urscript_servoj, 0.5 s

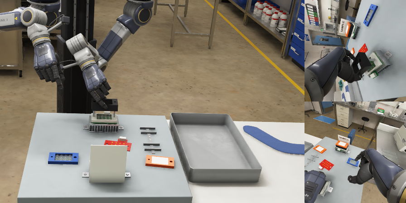R joints 80 86 -73 119 72 -70 71, 467 -260 224, 16 40 -90, 93 -38 0, 39, tips 15 10 124, 15 84 125, 6 43 74, -10 40 66, -21 39 59. L joints -82 45 36 84 -67 -88 -3, 441 -88 112, 20 53 -83, -94 35 0, 33, tips 14 -13 124, 15 -77 125, 6 -45 63, -10 -43 56, -22 -42 51. Torso joints 588. Base. Camera 1785 -678 815, -78 46 -42, 47 88 10
servoj([1.3973, 1.4978, -1.2705, 2.0855, 1.2542, -1.2166, 1.2361]) # right
rq_move(152) # right
set_thumb([0.015, 0.010, 0.124]) # right
set_index([0.015, 0.084, 0.125]) # right
set_middle([0.006, 0.043, 0.074]) # right
set_ring([-0.010, 0.040, 0.066]) # right
set_little([-0.021, 0.039, 0.059]) # right
servoj([-1.4298, 0.7935, 0.6271, 1.4718, -1.1768, -1.5352, -0.0474]) # left
rq_move(168) # left
set_thumb([0.014, -0.013, 0.124]) # left
set_index([0.015, -0.077, 0.125]) # left
set_middle([0.006, -0.045, 0.063]) # left
set_ring([-0.010, -0.043, 0.056]) # left
set_little([-0.022, -0.042, 0.051]) # left
set_torso([0.588])
set_base([0.000, 0.000, 0.0000])

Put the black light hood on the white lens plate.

rq_move(151) # right
set_little([-0.022, 0.039, 0.059]) # right
servoj([-1.4298, 0.7868, 0.6290, 1.4704, -1.1728, -1.5307, -0.0421]) # left
rq_move(208) # left
set_thumb([0.017, -0.025, 0.123]) # left
set_index([0.016, -0.065, 0.123]) # left
set_little([-0.021, -0.042, 0.051]) # left
set_base([0.000, 0.000, 0.0001])
